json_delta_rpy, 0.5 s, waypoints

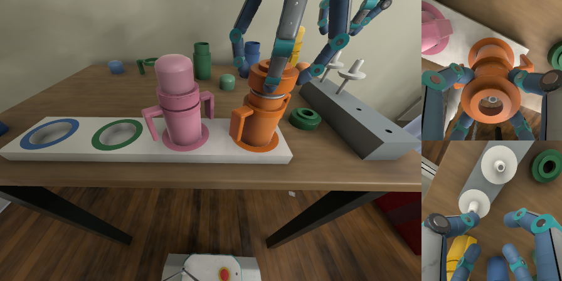R 537 -254 959, -1 1 -100, 16 99 1, 39, tips 0 -26 123, 26 0 123, 0 27 123, -27 0 123. L 355 -72 934, 0 0 -100, 95 -31 0, 53, tips 0 32 122, 33 0 122, 0 -35 123, -34 0 122. Base. Camera 158 3 1001, 71 2 -71, 3 -100 0

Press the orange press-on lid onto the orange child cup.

{"right": {"position": {"x": 0.0, "y": 0.0, "z": -0.1}, "thumb": {"thumb_x": 0.0, "thumb_y": -0.1, "thumb_z": 0.0}, "index": {"index_x": 0.3, "index_y": 0.0, "index_z": 0.1}, "middle": {"middle_x": 0.0, "middle_y": -0.3, "middle_z": 0.1}, "ring": {"ring_x": 0.4, "ring_y": 0.0, "ring_z": 0.1}}, "left": {"position": {"x": 4.4, "y": 0.5, "z": -10.6}, "rotation": {"roll": -2.4, "pitch": 5.5, "yaw": 0.0}, "grip": 0.30, "thumb": {"thumb_x": 0.0, "thumb_y": -25.7, "thumb_z": -11.9}, "index": {"index_x": -36.0, "index_y": -2.0, "index_z": -18.0}, "middle": {"middle_x": 0.0, "middle_y": 38.7, "middle_z": -19.4}, "ring": {"ring_x": 37.0, "ring_y": -1.5, "ring_z": -19.0}}}
